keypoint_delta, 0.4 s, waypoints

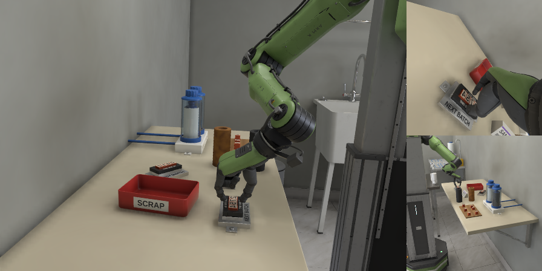R 79 326 742, 0 95 31, -100 -2 5, 16, tips 15 25 125, 15 68 126, 6 44 75, -10 40 66. Base. Camera 376, 1 24 97, 100 -4 0

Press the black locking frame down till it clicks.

R498512503508502493499502496t500500500i500501500m500500500r500500500 B500500500
